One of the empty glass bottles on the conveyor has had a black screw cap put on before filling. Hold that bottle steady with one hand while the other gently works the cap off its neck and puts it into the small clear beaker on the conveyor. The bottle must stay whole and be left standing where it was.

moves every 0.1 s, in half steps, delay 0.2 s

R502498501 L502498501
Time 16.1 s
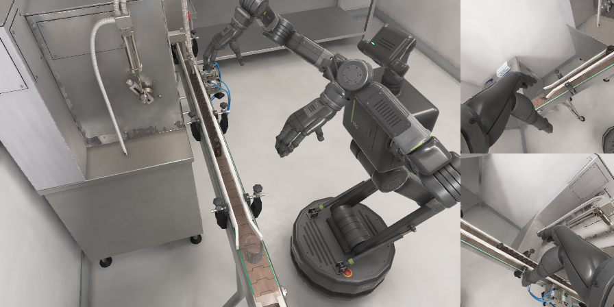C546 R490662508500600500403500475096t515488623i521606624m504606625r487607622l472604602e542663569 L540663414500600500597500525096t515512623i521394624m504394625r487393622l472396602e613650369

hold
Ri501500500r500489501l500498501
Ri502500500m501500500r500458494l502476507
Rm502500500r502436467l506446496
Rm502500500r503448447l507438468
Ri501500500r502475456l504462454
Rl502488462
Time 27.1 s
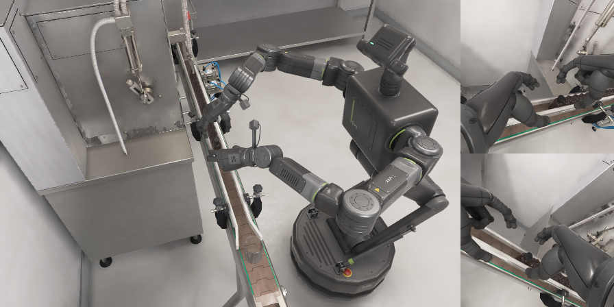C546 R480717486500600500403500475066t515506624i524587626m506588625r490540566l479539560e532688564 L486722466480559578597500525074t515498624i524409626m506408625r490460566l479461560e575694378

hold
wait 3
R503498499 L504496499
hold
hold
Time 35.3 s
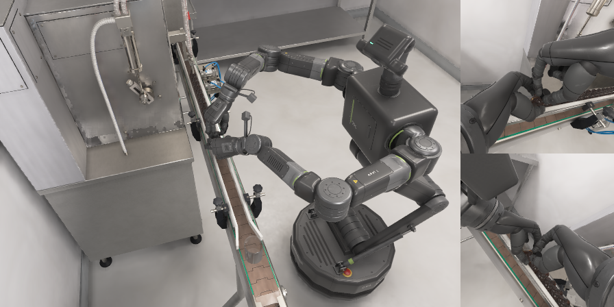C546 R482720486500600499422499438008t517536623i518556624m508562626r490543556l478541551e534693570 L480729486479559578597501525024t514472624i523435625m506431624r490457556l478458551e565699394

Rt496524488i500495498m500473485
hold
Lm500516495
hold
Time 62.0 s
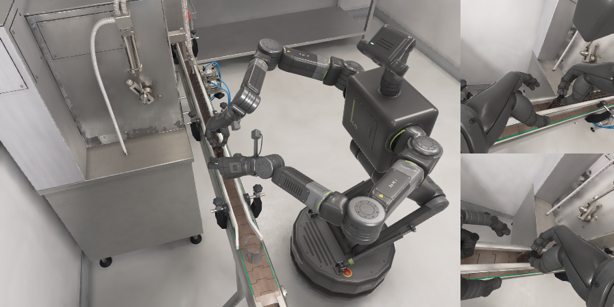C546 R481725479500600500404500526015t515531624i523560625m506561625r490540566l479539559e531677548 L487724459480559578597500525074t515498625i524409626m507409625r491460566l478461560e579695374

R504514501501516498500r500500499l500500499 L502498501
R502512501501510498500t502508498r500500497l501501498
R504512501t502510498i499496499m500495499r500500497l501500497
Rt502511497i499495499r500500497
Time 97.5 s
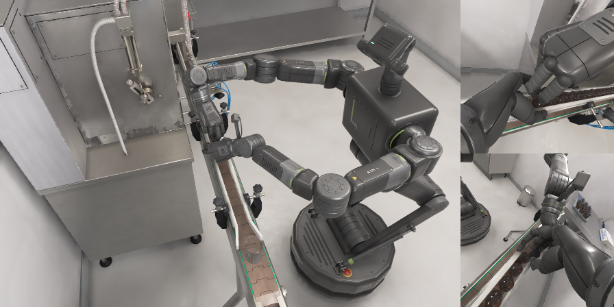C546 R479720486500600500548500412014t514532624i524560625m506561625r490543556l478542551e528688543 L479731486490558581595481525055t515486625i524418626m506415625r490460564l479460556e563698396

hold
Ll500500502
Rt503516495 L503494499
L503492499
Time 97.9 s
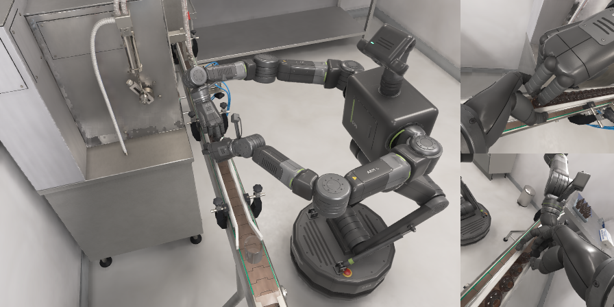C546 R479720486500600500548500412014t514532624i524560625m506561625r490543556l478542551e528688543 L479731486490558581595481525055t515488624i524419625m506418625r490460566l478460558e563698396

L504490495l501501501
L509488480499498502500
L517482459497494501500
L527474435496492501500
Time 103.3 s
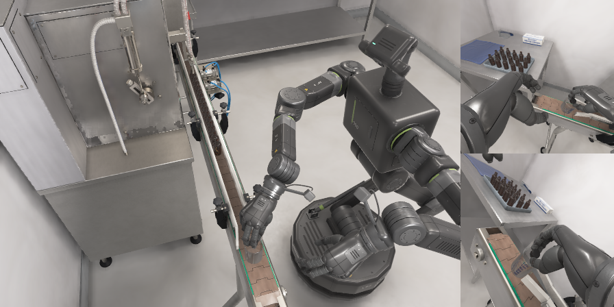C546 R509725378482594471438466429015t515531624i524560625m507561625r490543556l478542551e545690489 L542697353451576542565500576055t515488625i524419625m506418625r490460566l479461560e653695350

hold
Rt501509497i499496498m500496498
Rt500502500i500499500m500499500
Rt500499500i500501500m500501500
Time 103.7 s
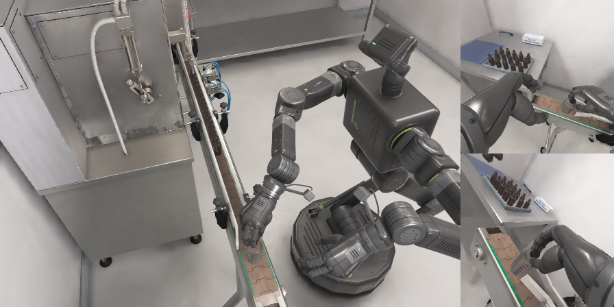C546 R509725378482594471438466429015t515531624i524561625m507562625r490543556l478542551e545690489 L542697353451576542565500576055t515488625i524419625m506418625r490460566l479461560e653695350

Rt500498500i500501500m500501500
Rt500498500i500502500m500502500
Rt500498500i500502500m500502500
Rt500497500i500503500m500503500
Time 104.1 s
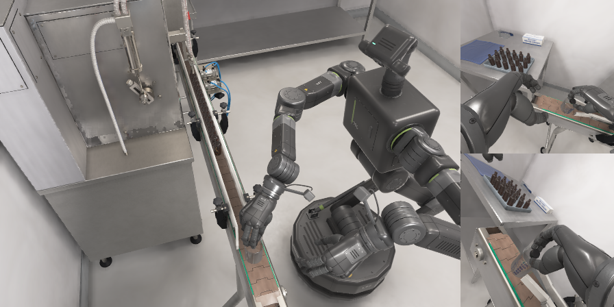C546 R509725378482594471438466429019t514529624i524563625m507563626r490543556l478542551e545690489 L542697353451576542565500576055t515488625i524419625m506418625r490460566l479461560e653695350

Ri500502500
Rt500499500
Ri500501500r500499501l500499501
Rr500498504l501498503
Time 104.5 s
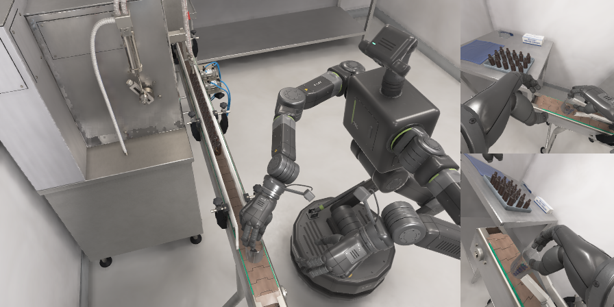C546 R509725378482594471438466429024t514526624i524565625m507566626r490543556l478542551e545690489 L542697353451576542565500576055t515488625i524419625m506418625r490460566l479461560e653695350

Rt501500500i500501500r500499503l501497504
Rm499501500r500499507l501498505
hold
hold
R501482503501502498500t500496500i500504500m500504500r500500502l500500502
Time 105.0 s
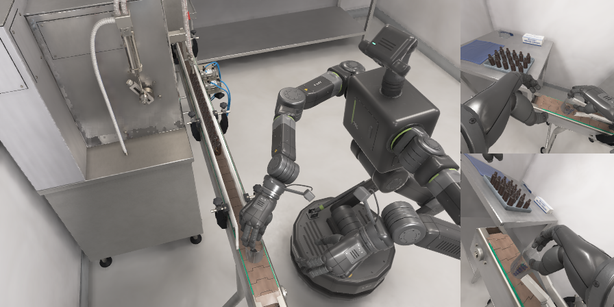C546 R509725378482594471438466429025t515527624i524566625m506567626r490541562l479539556e545690489 L542697353451576542565500576055t515488625i524419625m506418625r490460566l479461560e653695350

R502464505501506496500t500493500i500507500m500507500r500500502
R506438513502510494500l500500502
R506426524505512493500
R508426532505512493500
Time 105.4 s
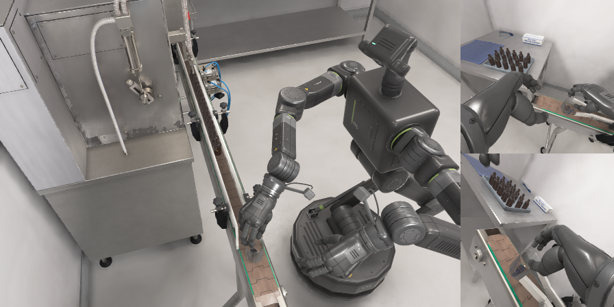C546 R509721378483594472436468430035t515522624i524571625m506572626r490541565l478539558e546687488 L542697353451576542565500576055t515488625i524419625m506418625r490460566l479461560e653695350

R508442537504510495500e498458516
R508462532503508497500
R505478523
R504492512501502498500
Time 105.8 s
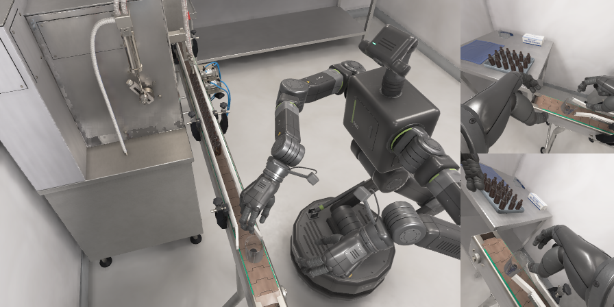C546 R510707385485596476429473435039t515520624i524573625m506574626r490541566l478539559e545678492 L542697353451576542565500576055t515488625i524419625m506418625r490460566l479461560e653695350

hold
R501496503
hold
hold
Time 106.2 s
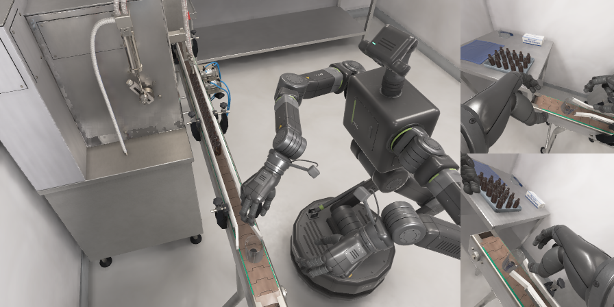C546 R510707386485596477428474436039t515520624i524573625m506574626r490541566l478539559e545678492 L542697353451576542565500576055t515488625i524419625m506418625r490460566l479461560e653695350

R497496520501502498500
R492492542503504499500
R481488570505510498500
R477488589508512496500e471478564
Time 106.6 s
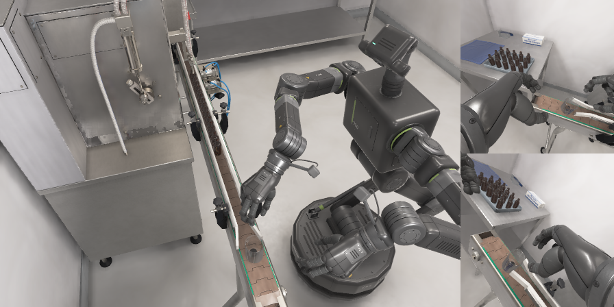C546 R510706388486596477427474436039t515520624i524573625m506574626r490541566l478539559e543677495 L542697353451576542565500576055t515488625i524419625m506418625r490460566l479461560e653695350

R471490604510514495500
R470492608510514495500
R468492612510516495500
R469494610510516495500
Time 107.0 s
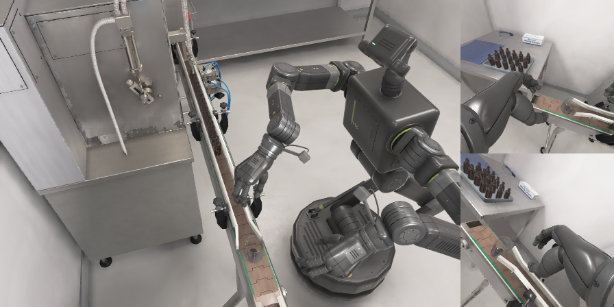C546 R505705407486598484422479442039t515520624i524573625m506574626r490541566l478539559e536674510 L542697353451576542565500576055t515488625i524419625m506418625r490460566l479461560e653695350

R467496609510516495500e485488571
R467500609510514495500e489488573
R467502609510514495500e491492571
R465504609510516495500e494498570
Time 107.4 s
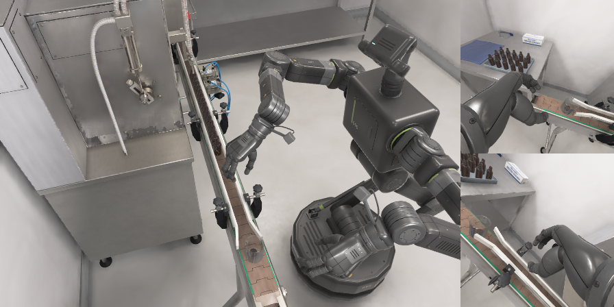C546 R498704429488599492415485450039t515520624i524573625m506574626r490541566l478539559e533671527 L542697353451576542565500576055t515488625i524419625m506418625r490460566l479461560e653695351

R465504609510516495500e497498567
R465510611510516495500e498504570
R467516609510516495500e502504566
R466516607510516495500
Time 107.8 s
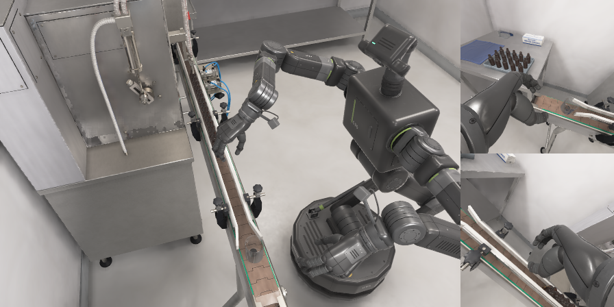C546 R490706454491600501409492459039t515520624i524573625m506574626r490541566l478539559e532672542 L542697353451576542565500576055t515488625i524419625m506418625r490460566l479461560e653695351

R467526605512514496500
R468534601510514495500
R474542584508514496500
R482544562507512498500
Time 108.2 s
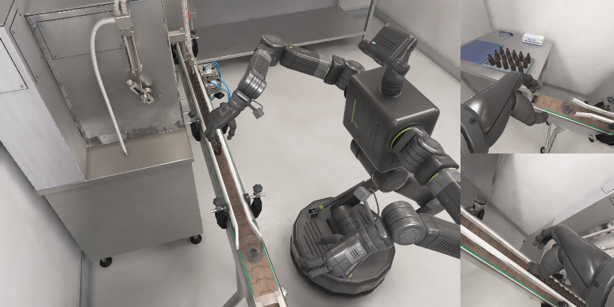C546 R483711475495600508405497469039t515520624i524573625m506574626r490541566l478539559e532674555 L542697353451576542565500576055t515488625i524419625m506418625r490460566l479461560e653695351

R490540535507508498500
R496526518
R500512506e501498503
hold
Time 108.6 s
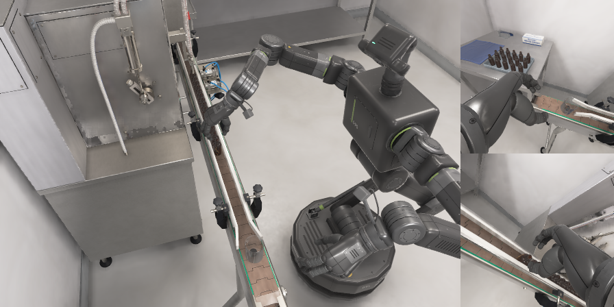C546 R480719484497599513403500475039t515520624i524573625m506574626r490541566l478539559e532678559 L542697353451576542565500576055t515488625i524419625m506418625r490460566l479461560e653695351

hold
hold
hold
R501506503t500503500i500499500m500498500
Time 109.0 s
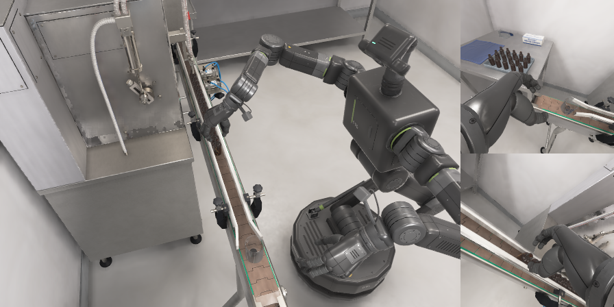C546 R480720484497599513403500475039t515520624i524573625m506574626r490541566l478539559e533677559 L542697353451576542565500576055t515488625i524419625m506418625r490460566l479461560e653695351

R501516504t501509499i499496500m500495499r500500499l501500499
R502528507t500503500i500499500m500498499r500499500l501500500
R501532509t500509498i499495499m500495498r500500499l501500499
R502524507t499497500i500501500m500501500r500500501l500500501
R501514504t500497501i500501500m500501501
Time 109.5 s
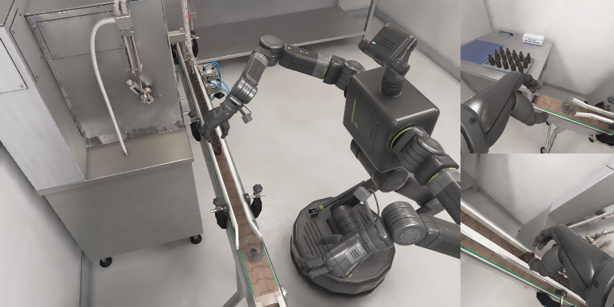C546 R480724485497599513403500475031t515525624i524571625m506571625r490540565l479539559e532680560 L542697353451576542565500576055t515488625i524419625m506418625r490460566l479461560e653695351

R501506503
hold
Rt500499500
hold
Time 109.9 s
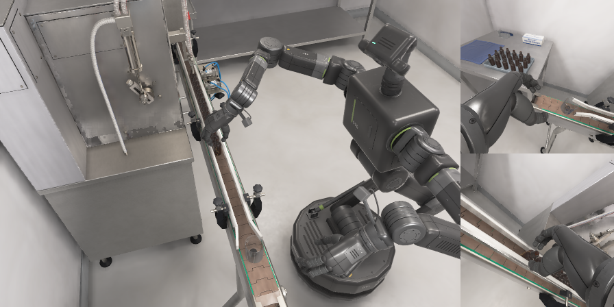C546 R480727485497599513403500475034t515522624i524571625m506571625r490540566l479539560e532681561 L542697353451576542565500576055t515488625i524419625m506418625r490460566l479461560e653695351

hold
Rt500507500i500495500m500494500
Rt500512500i500490500m500489500
Ri500489500m500489500
Rt501509498i500496499m500496498r500500499l500500499
Rt500501500i500499500m500498500r500499500l501500500
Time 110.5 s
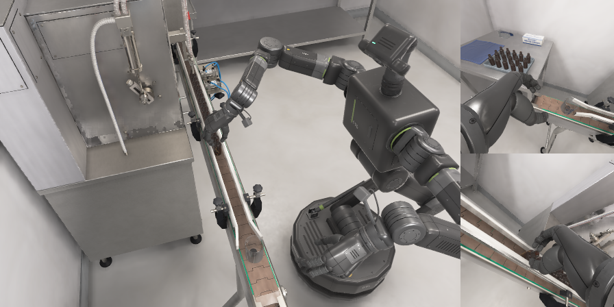C546 R480727485497599513403500475014t515533625i524562625m506561626r490540566l479539560e532681561 L542697353451576542565500576055t515488625i524419625m506418625r490460566l479461560e653695351

Rt500503499i500499500m500497499
Rt501512496i499492498m500490497r500500498l500500499
Rt502526489i498486495m499486493r500500497l500500497
Rt502527488i498487495m499485493l501500497
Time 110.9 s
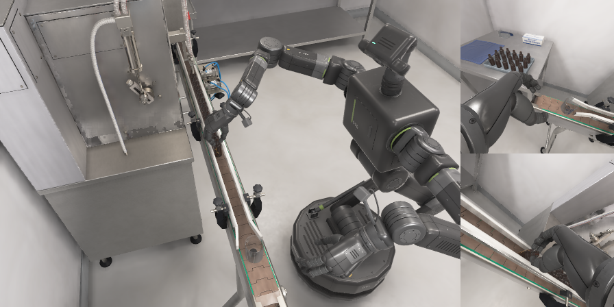C546 R480727485497599513403500475011t516534624i523560625m506561625r490540566l479539559e532681561 L542697353451576542565500576055t515488625i524419625m506418625r490460566l479461560e653695351

Rt502523491i498491497m499486494r500500497l501501497
Rt500515495i499494499m500490496r500500497
Rt500511496i499496499m500491496l500500498
Rt499509497i499496499m501493497r500500497l500500498
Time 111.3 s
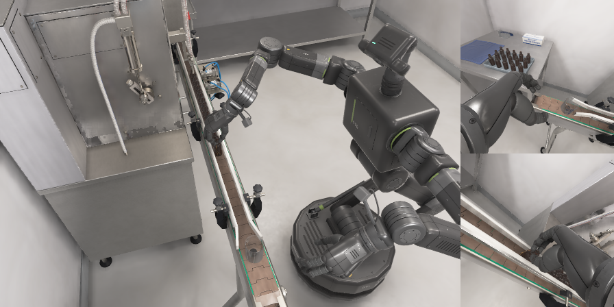C546 R480727485497599513403500475008t516537623i523558625m505560625r490540562l479540555e532681561 L542697353451576542565500576055t515488625i524419625m506418625r490460566l479461560e653695351

Rt499505498i499498499m501495498l500500498
R501496504496500499500t499504498i500499499m500496498r500501497l500501498
R501494504491500497500t499505499i500500499l500501498
R500494506484500496500
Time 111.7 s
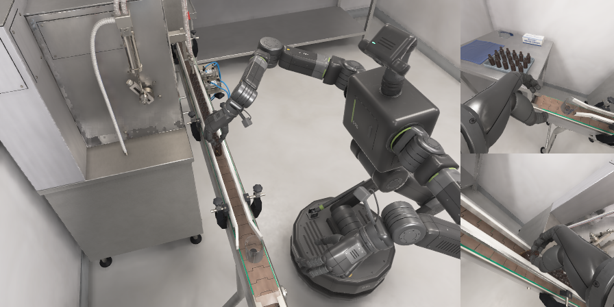C546 R480727485497599512403500475010t515534624i523558624m506560625r490540559l479540553e532681561 L542697353451576542565500576055t515488625i524419625m506418625r490460566l479461560e653695351

R502494507482500496500t500510497i499498499m500494497r500501499l500501499
R502496507486500497500t500512496i499497499m500493497l500501499
R501496504492500497500i499496499m500492497r500501499
R499498502496500499500r500501499
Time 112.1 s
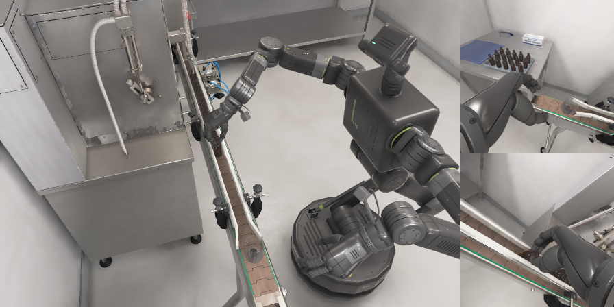C546 R480727486500600501403500475009t515536624i523559624m506560625r490541557l478541551e533683565 L542697353451576542565500576055t515488625i524419625m506418625r490460566l479461560e653695351

R500500500
R501504503r499501499
R503504503
hold
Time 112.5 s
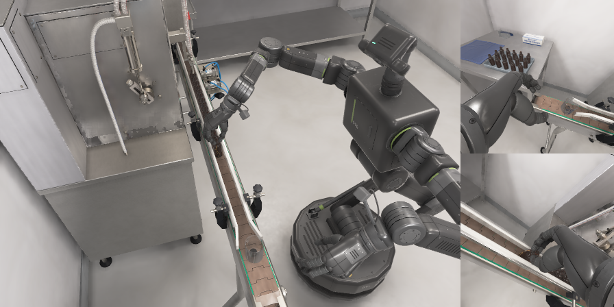C546 R479727485500600500403500475009t515536624i523558624m506560625r490542556l478542551e533684566 L542697353451576542565500576055t515488625i524419625m506418625r490460566l479461560e653695351

R501500503
hold
hold
hold
Rt500506498i500498499m500496498
